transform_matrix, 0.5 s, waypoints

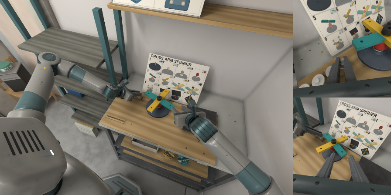R 586 -181 227, 62 49 -62, 62 -79 0, 46. L 691 128 76, 72 -29 -63, -37 -93 0, 12. Camera 119 -234 851, 56 29 -77, 48 -88 2
right matrix: 0.487 0.615 0.620 0.586 0.377 -0.788 0.486 -0.181 0.788 -0.003 -0.616 0.227; gripper: 0.046
left matrix: 0.585 -0.373 0.720 0.691 -0.237 -0.928 -0.289 0.128 0.776 -0.001 -0.631 0.076; gripper: 0.012

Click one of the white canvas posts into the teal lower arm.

left matrix: 0.571 -0.414 0.709 0.689 -0.261 -0.910 -0.322 0.117 0.778 -0.001 -0.628 0.169; gripper: 0.000
